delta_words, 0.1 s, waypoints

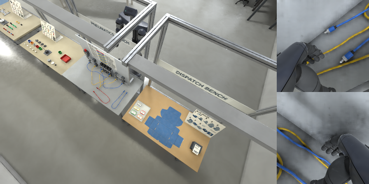R -520 1704 1291, 11 98 15, -55 19 -81, 74, tips 15 2 124, 21 91 125, 4 91 126, -12 92 122, -28 94 108. L -221 1705 1174, 10 98 16, 55 -19 81, 74, tips 15 -2 125, 21 -92 126, 4 -92 126, -12 -92 122, -28 -93 108. Base. Camera 2604, 3 91 41, 100 -4 0

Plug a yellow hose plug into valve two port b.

R left 1 down 29 near 1 tipaway 0 open 1t500500500i500500500m500503499r500500500l500500500 L left 1 down 28 tipaway 0t500500500i500500500m500500500r500500500l500500500 B500500500
